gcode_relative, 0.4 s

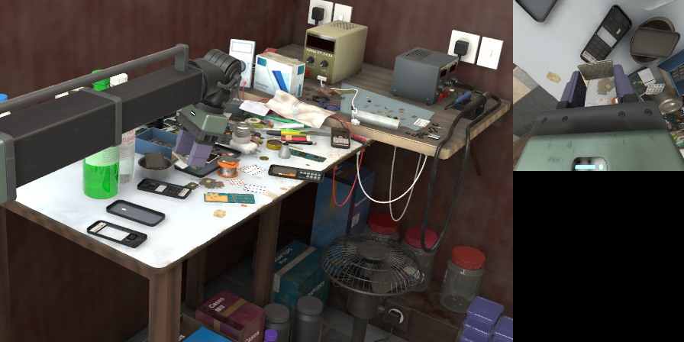R 824 71 81, -24 16 -96, 40 92 5, 46. Base. Camera -282 -785 709, 77 48 -42, 56 -82 9

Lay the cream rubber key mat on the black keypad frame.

G91 G1 X-6.6 Y-0.3 Z-0.8 A-11.5 B1.8 C-33.0 S42.5
